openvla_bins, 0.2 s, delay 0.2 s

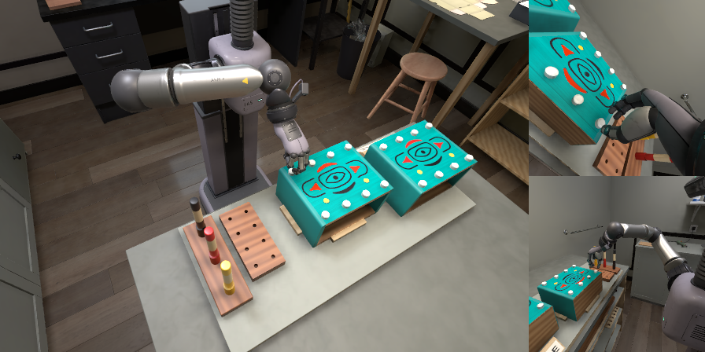R 69 -30 681, -5 60 80, 50 71 -50, 20, tips 13 23 105, 20 56 105, 5 55 105, -8 34 53. Base. Camera 708, 4 -60 -80

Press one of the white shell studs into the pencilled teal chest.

128 128 128 128 128 128 60 128 128 128 128 128 128 128 128 128 128 128 129 128 128 128
